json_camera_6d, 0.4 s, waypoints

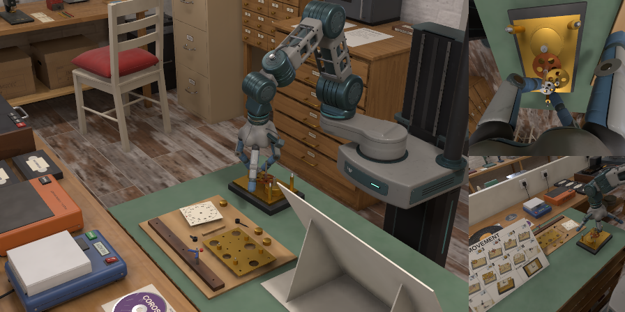R 67 27 1695, 1 80 61, -99 -9 13, 22, tips 0 -20 157, 122 0 140, 0 20 157, -122 0 140. Base. Camera 1725, -1 -88 -47
{"arm": {"position": [0.067, 0.027, 1.695], "rotation": [-0.161, 0.599, -0.784, -0.987, -0.093, 0.132], "gripper": 0.022, "thumb": [0.000, -0.020, 0.157], "index": [0.122, 0.000, 0.140], "middle": [0.000, 0.020, 0.157], "ring": [-0.122, 0.000, 0.140]}, "base": [0.000, 0.000, 0.000]}

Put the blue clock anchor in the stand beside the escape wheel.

{"arm": {"position": [0.066, 0.010, 1.686], "rotation": [-0.166, 0.595, -0.786, -0.986, -0.095, 0.136], "gripper": 0.021, "thumb": [0.000, -0.021, 0.157], "index": [0.124, 0.000, 0.138], "middle": [0.000, 0.020, 0.157], "ring": [-0.124, 0.000, 0.138]}, "base": [0.000, 0.000, 0.000]}
